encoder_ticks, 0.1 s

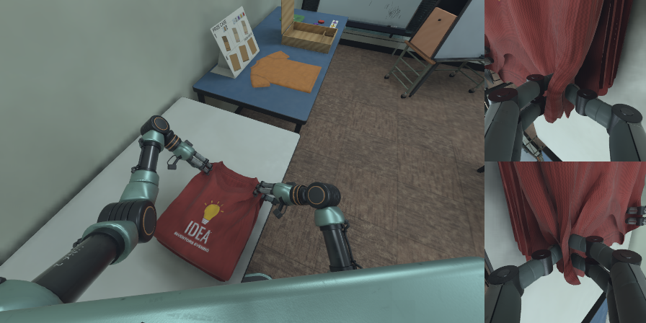R joints -16 2 120 41 -76 -57, 421 -100 82, 41 61 -68, 35 58 74, 4, tips 0 -11 145, 12 11 146, -12 10 146. L joints 38 0 55 40 -108 -118, 545 92 81, -27 -61 -75, 48 59 -65, 1, tips 0 7 142, 12 -11 146, -12 -11 146. Torso joints 718. Base. Head -6 54. Camera 125 -7 710, 58 -6 -81, -10 -100 0
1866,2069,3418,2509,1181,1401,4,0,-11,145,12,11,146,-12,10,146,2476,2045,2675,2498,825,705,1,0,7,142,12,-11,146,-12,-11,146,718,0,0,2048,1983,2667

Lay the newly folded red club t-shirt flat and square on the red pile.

1865,2064,3414,2500,1184,1402,0,0,1,139,12,2,142,-12,0,142,2492,2044,2640,2493,827,704,0,0,-15,129,12,10,135,-12,10,135,718,0,0,2048,1983,2667
